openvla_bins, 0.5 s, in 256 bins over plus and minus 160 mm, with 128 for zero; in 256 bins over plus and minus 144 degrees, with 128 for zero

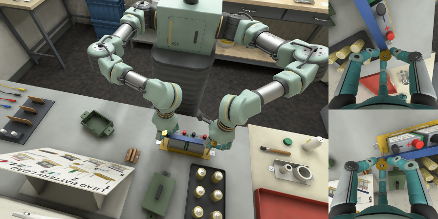R 0 95 719, -3 58 82, 55 69 -47, 26, tips 0 -24 147, 18 7 146, -17 7 146. L 197 136 697, -2 58 82, 10 -81 57, 24, tips 0 25 147, 15 -9 146, -15 -9 146. Base. Camera 776, 2 -57 -82

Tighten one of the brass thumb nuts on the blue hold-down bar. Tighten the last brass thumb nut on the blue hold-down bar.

126 126 129 129 109 101 73 128 122 129 133 132 128 120 134 128 127 125 130 129 109 101 70 128 132 128 135 124 128 120 124 128 128 128 128
